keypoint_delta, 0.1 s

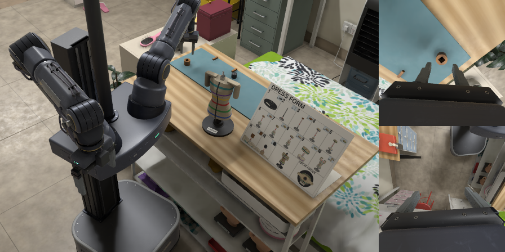R -232 887 745, 0 100 0, 55 0 83, 110. L 21 1228 1924, 0 100 0, -99 0 15, 50. Base. Camera 1320, 2 68 73, 100 -3 0

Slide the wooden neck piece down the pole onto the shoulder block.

R500500500500500500500500500 L500525499 B500500500
